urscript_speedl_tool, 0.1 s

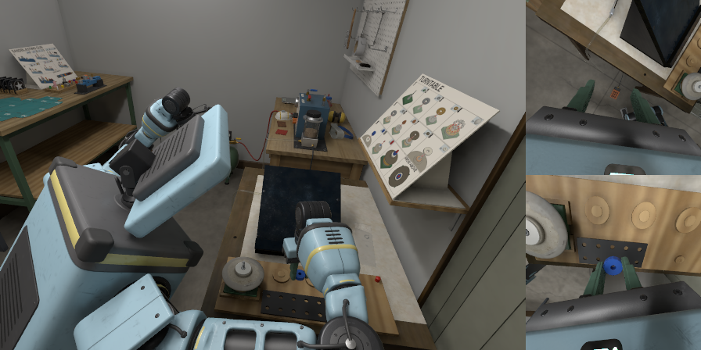R 154 630 533, 0 100 -1, 97 0 22, 30. L -178 475 942, 41 90 10, 25 -1 -97, 65. Base. Camera 756, 4 51 86, 100 -8 0

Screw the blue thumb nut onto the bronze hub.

speedl(in_tool([0.072, -0.103, -0.048, 0.00, -0.02, -0.67]), a=5) # right
rq_move(205) # right
speedl(in_tool([0.000, 0.000, 0.000, 0.00, 0.00, 0.00]), a=5) # left
rq_move(105) # left
set_base([0.000, 0.000, 0.00])
